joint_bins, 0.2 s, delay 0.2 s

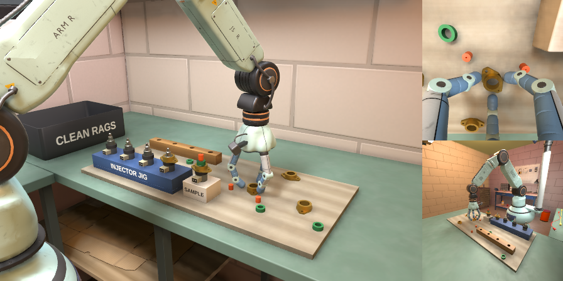R joints 3 30 101 1 41 -80, 486 -27 32, -1 0 -100, 23 97 0, 40, tips 0 -28 147, 24 14 147, -24 14 147. Torso joints 268. Base. Camera -40 -561 398, 57 76 -33, 79 -61 -2

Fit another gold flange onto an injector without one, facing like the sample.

128 128 128 128 128 128 52 128 129 128 128 128 128 128 128 128 128 128 128 128
